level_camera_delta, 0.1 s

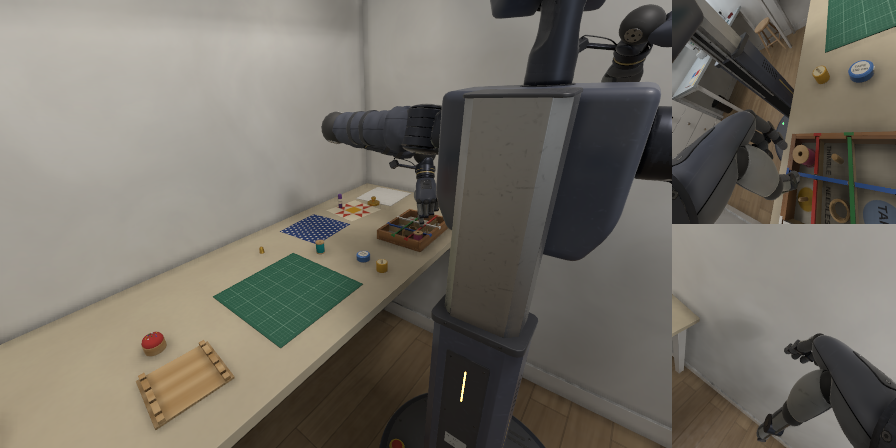R 701 140 896, 0 100 0, 54 0 84, 96, tips 15 -12 123, 21 106 124, 4 106 125, -13 107 122, -28 104 102. L 253 452 969, 1 100 1, 14 -1 99, 20, tips 15 -22 124, 15 -71 125, 6 -43 67, -10 -42 59, -22 -41 53. Base. Camera 542, -3 42 91, 100 6 0

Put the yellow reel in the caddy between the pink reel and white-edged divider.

R500500501t500500500 L525492537500481501501t500501500i500500500m500500505r500501505l501501502
